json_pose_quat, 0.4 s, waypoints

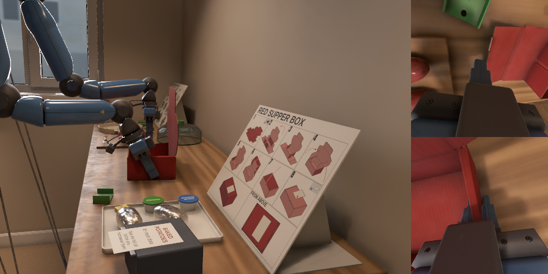R 528 -111 24, 45 1 -89, 2 -100 0, 14. L 509 301 62, 1 -21 -98, 2 -98 21, 0. Base. Camera 527 -1199 359, 15 97 -19, 99 -14 4
{"right": {"position": [0.528, -0.111, 0.024], "rotation": [0.005, -0.972, -0.011, -0.233], "gripper": 0.014}, "left": {"position": [0.509, 0.301, 0.062], "rotation": [0.104, 0.994, 0.012, 0.002], "gripper": 0.000}, "base": [0.000, 0.000, 0.000]}

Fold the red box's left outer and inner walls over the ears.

{"right": {"position": [0.529, -0.111, 0.019], "rotation": [0.004, -0.971, -0.010, -0.240], "gripper": 0.012}, "left": {"position": [0.510, 0.296, 0.039], "rotation": [0.132, 0.991, 0.013, 0.001], "gripper": 0.001}}
